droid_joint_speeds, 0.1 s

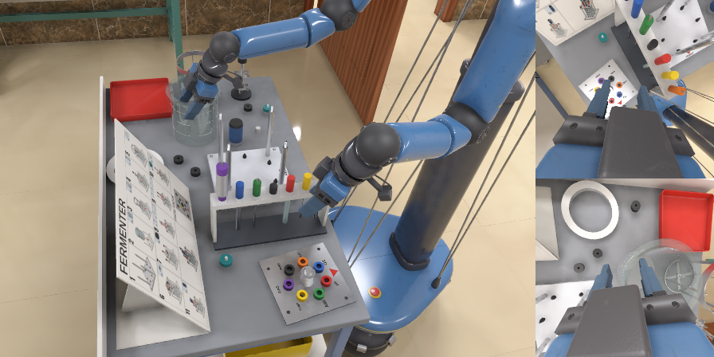R joints -11 28 61 -16 -65 5, 687 -152 150, 44 -16 -88, 12 -96 24, 50. L joints 24 2 112 23 -101 -57, 478 300 224, 32 -27 -91, -64 -77 0, 50. Torso joints 834. Base. Camera 771 901 959, -21 -66 -72, -97 23 7

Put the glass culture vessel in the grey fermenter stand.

[0.04, -0.04, -0.10, 0.08, 0.11, -0.01, 0.47, -0.04, 0.04, -0.06, -0.02, 0.02, 0.03, 0.47, 0.000, -0.007, 0.002, 0.00]
